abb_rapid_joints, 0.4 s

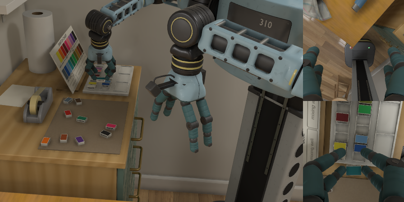R joints 102 103 -117 121 -111 92 52, 292 -494 876, -16 -25 -96, -85 53 0, 24, tips 19 -20 131, 19 20 131, -19 22 131, -19 -22 131. L joints 96 35 -84 106 -82 98 -18, 431 92 1027, 0 0 -100, 0 -100 0, 112, tips 19 66 131, 19 -66 131, -19 -66 131, -19 66 131. Torso joints 685. Base. Camera 872 551 1446, -54 -68 -49, -80 59 6
T_ROB_R: MoveAbsJ [101.7,103.2,-116.5,120.7,-110.9,91.9,52.3], vmax, fine, tool0;
T_ROB_R: g_MoveTo 23.9;
T_ROB_R: Set_thumb [18.6,-20.4,131.0];
T_ROB_R: Set_index [18.6,19.7,130.9];
T_ROB_R: Set_middle [-18.6,22.3,131.2];
T_ROB_R: Set_ring [-18.6,-21.8,131.2];
T_ROB_L: MoveAbsJ [96.3,35.0,-83.9,106.1,-82.3,97.9,-18.2], vmax, fine, tool0;
T_ROB_L: g_MoveTo 111.7;
T_ROB_L: Set_thumb [18.6,66.1,131.0];
T_ROB_L: Set_index [18.6,-66.1,131.1];
T_ROB_L: Set_middle [-18.6,-66.1,131.1];
T_ROB_L: Set_ring [-18.6,66.1,131.0];
Set_torso [685.0];
Set_base [0.0,0.0,0.0];

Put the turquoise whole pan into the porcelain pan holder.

T_ROB_R: MoveAbsJ [98.1,115.6,-116.3,118.2,-115.4,87.2,44.9], vmax, fine, tool0;
T_ROB_R: g_MoveTo 25.1;
T_ROB_R: Set_thumb [18.6,-20.5,130.9];
T_ROB_R: Set_index [18.6,20.6,131.1];
T_ROB_R: Set_middle [-18.6,19.3,131.1];
T_ROB_R: Set_ring [-18.6,-20.7,130.9];
T_ROB_L: MoveAbsJ [96.3,35.0,-83.9,105.9,-82.3,97.9,-18.3], vmax, fine, tool0;
